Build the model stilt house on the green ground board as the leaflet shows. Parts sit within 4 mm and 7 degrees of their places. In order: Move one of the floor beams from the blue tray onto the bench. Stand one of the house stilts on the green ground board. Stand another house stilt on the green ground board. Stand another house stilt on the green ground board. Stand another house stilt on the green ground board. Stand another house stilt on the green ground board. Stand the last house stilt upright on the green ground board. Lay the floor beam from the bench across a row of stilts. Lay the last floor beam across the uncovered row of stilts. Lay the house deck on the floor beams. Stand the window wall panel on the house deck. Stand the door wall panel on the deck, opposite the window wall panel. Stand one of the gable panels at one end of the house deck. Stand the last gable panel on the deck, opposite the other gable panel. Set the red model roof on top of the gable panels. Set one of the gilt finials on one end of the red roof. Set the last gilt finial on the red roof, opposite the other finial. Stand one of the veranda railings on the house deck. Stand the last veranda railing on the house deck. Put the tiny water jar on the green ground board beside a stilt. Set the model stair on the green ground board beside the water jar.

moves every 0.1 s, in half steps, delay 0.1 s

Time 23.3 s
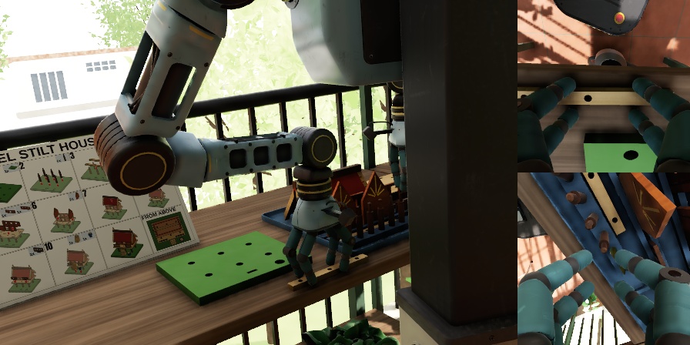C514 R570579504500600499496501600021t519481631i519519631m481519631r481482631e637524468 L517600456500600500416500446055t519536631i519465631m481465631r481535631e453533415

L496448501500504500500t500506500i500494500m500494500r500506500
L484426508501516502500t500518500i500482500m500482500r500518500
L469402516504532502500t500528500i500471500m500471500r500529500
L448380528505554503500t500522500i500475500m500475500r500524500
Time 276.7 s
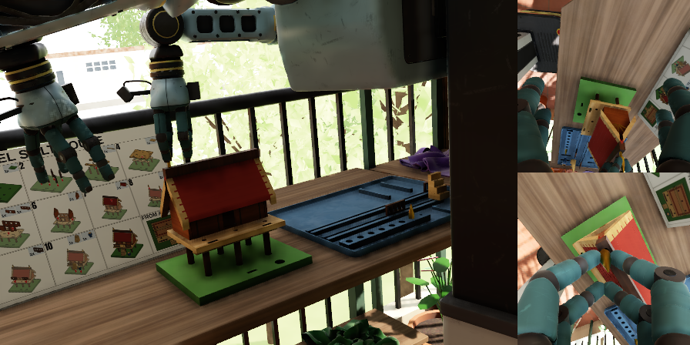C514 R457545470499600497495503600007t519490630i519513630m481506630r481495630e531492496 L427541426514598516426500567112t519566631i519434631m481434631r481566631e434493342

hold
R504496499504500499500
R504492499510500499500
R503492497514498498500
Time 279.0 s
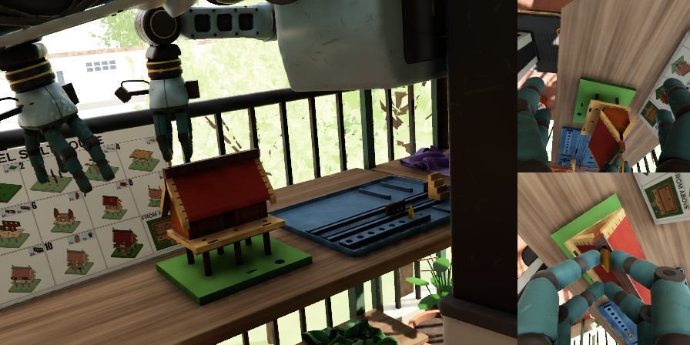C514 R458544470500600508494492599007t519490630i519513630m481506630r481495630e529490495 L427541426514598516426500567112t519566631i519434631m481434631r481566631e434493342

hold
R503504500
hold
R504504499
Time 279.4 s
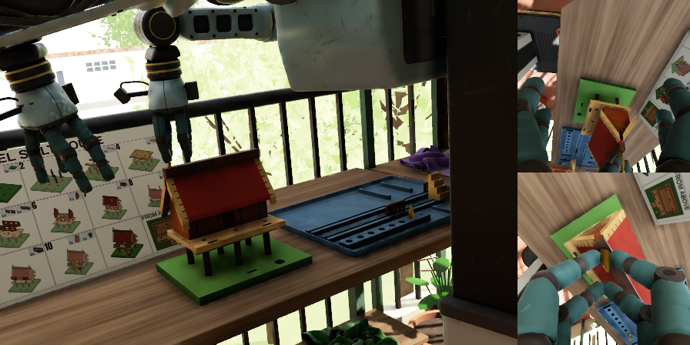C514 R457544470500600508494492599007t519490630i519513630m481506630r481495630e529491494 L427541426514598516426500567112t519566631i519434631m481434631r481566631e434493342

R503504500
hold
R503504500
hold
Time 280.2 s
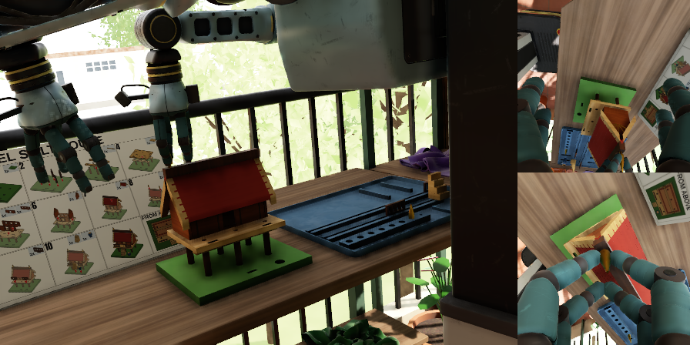C514 R457546470500600508494492599007t519490630i519513630m481506630r481495630e529491494 L427541426514598516426500567112t519566631i519434631m481434631r481566631e434493342

R503512500
R504510499
hold
hold
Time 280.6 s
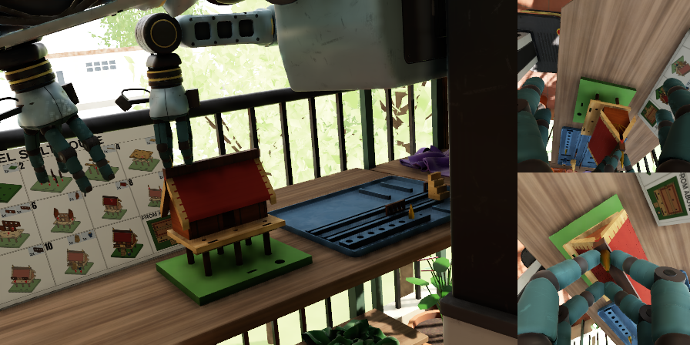C514 R457548470500600508494492599007t519490630i519513630m481506630r481495630e529492494 L427540426514598516426500567112t519566631i519434631m481434631r481566631e434493342

R503498500
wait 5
Rt500505498i500490496m500492496r500508496
Rt500501500i500498500m500499500r500501500
Rt500498500i500502500m500502500r500498500
Rt500496500i500504500m500504500r500496500
Rt500494500i500506500m500508500r500492500
Rt500494500i500507500m500508500r500491500
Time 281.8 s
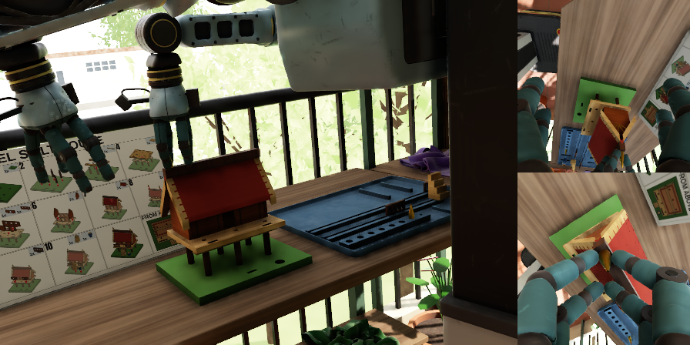C514 R457547470500600508494492599013t519487631i519516631m481509630r481492630e529492494 L427541426514598516426500567112t519566631i519434631m481434631r481566631e434493342

Rt500497500i500502500m500507500
Ri500498500r500495500
R504494499m500503501r500497501
R504484499
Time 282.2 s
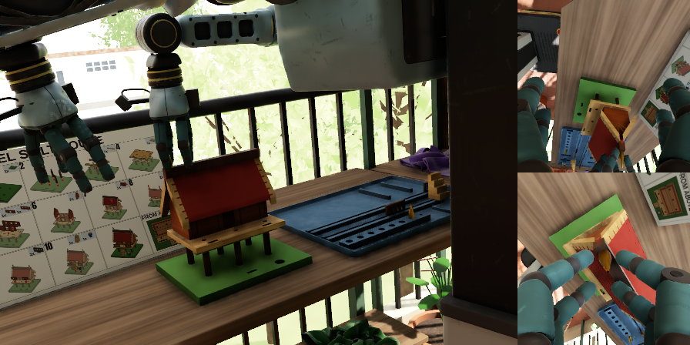C514 R457547470500600508494492599020t519483631i519519631m481516630r481483630e529492494 L427541426514598516426500567112t519566631i519434631m481434631r481566631e434493342

R506470501
R510454502
R521448506500502500500
R541458512497504500500
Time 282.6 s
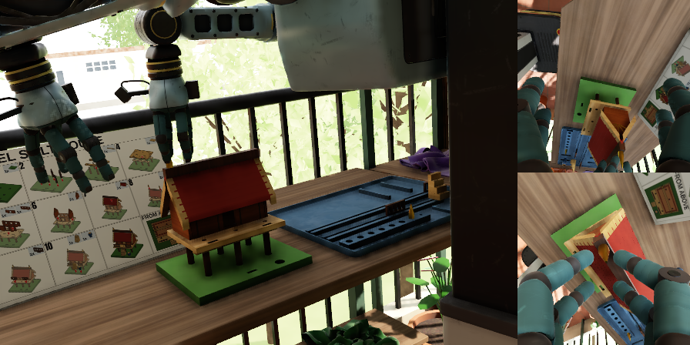C514 R458543470500600508494492599018t519483631i519517631m481518631r481482631e529491495 L427541426514598516426500567112t519566631i519434631m481434631r481566631e434493342

R569474520497508500500
R599488532497510500500
R627496540497514500500e597510576
R648500546497516500500
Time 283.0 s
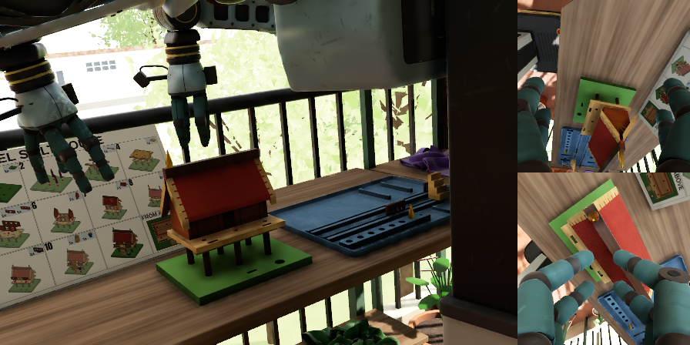C514 R468539474499600507498493600018t519483631i519517631m481518631r481482631e536490502 L427541426514598516426500567112t519566631i519434631m481434631r481566631e434493342

R660502549497516497500
R666508549497518497500
R667522551497518497500
R667544551496518498500
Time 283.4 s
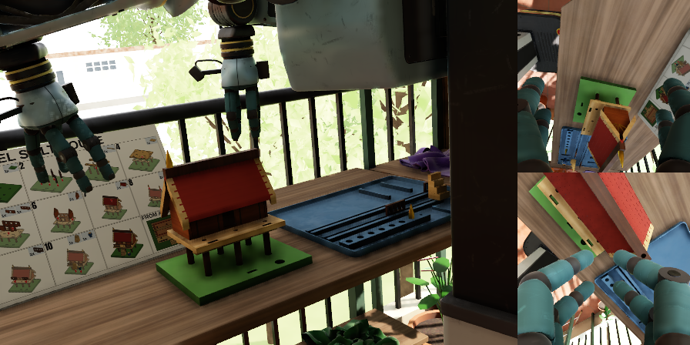C514 R492539481499600506507494600018t519483631i519517631m481518631r481482631e556492514 L427540426514598516426500567112t519566631i519434631m481434631r481566631e434493342

R669566549496518498500e684508518
R669586549496518498500e689502499
R670596548496518498500e691492479
R669600549496518498500e684480461
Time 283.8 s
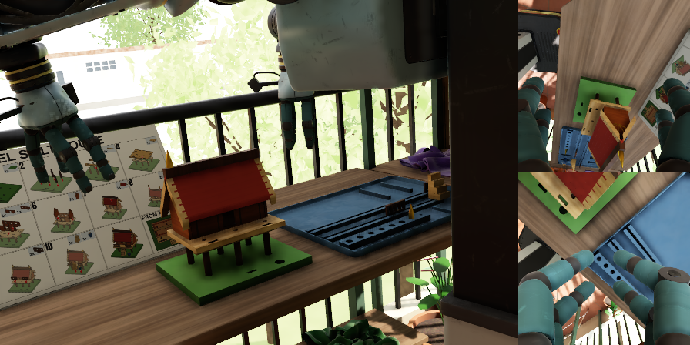C514 R517549489499600504516496599018t519483631i519517631m481518631r481482631e584494518 L427540426514598516426500567112t519566631i519434631m481434631r481566631e434493342

R667600548496516498500
R667602548496516498500
R666602546497516500500
R665600548499518498500
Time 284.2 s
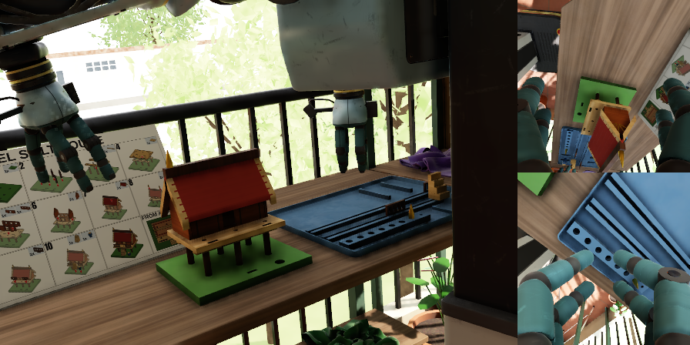C514 R543566497500600501525499597018t519483631i519517631m481518631r481482631e613490511 L427540426514598516426500567112t519566631i519434631m481434631r481566631e434493342

R658598546499516498500
R641590541499514498500
R619578533500512500500
R587556524
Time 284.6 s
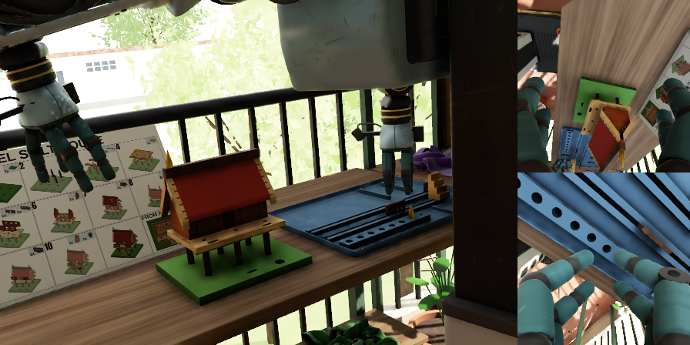C514 R567581504500600500534500594018t519483631i519517631m481518631r481482631e628482501 L427540426514598516426500567112t519566631i519434631m481434631r481566631e434493343

R558534517500506500500
R532516507
hold
hold
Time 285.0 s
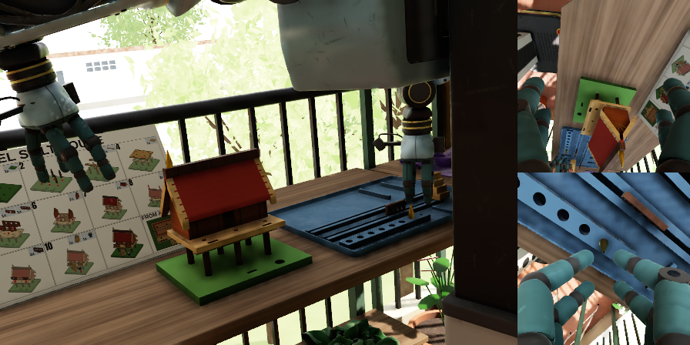C514 R576587507500600500536500593018t519483631i519517631m481518631r481482631e630479498 L427540426514598516426500567112t519566631i519434631m481434631r481566631e434494343

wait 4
R499500498
hold
hold
hold
R499506498
R499516498501500502500
R499534498
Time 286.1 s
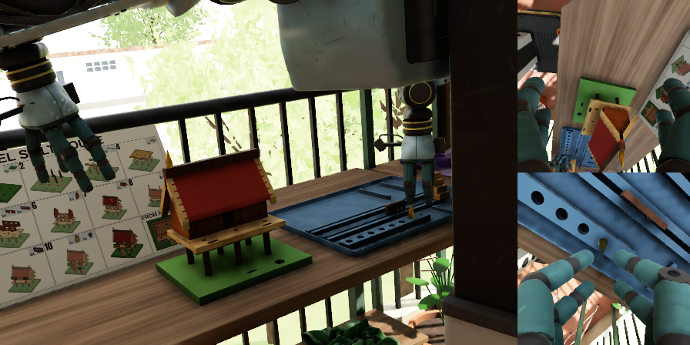C514 R576587507500600500537500593018t519483631i519517631m481518631r481482631e630479498 L427540426514598516426500567112t519566631i519434631m481434631r481566631e434494343

R500546500
R502546499
R502538499
hold
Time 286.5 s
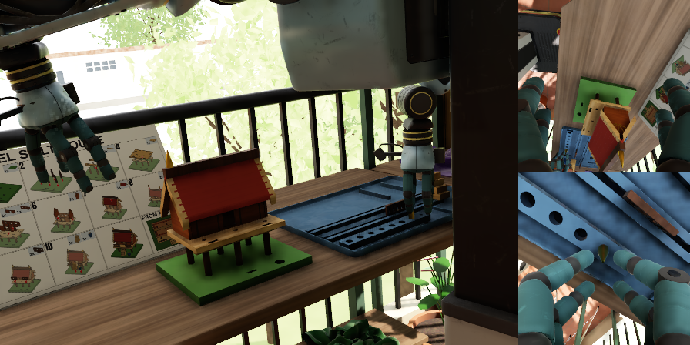C514 R575593507500600500537500593018t519483631i519517631m481518631r481482631e628483500 L427540426514598516426500567112t519566631i519434631m481434631r481566631e434494343

R502512499
hold
Rt500504501i500496501m500494500r500505500
hold
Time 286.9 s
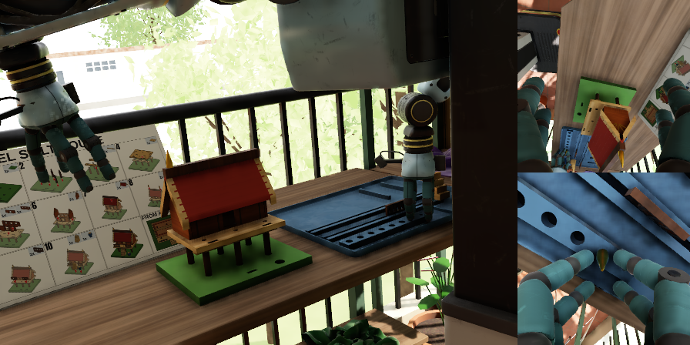C514 R576596507500600500537500593018t519483631i519517631m481518631r481482631e627485501 L427540426514598516426500567112t519566631i519434631m481434631r481566631e434493343

Rt500505500i500496500m500494500r500505500
Rt500506500i500494500m500494500r500505500
R502500499t500506500i500494500m500494500r500505500
Rt500501500i500499500m500494500r500505500
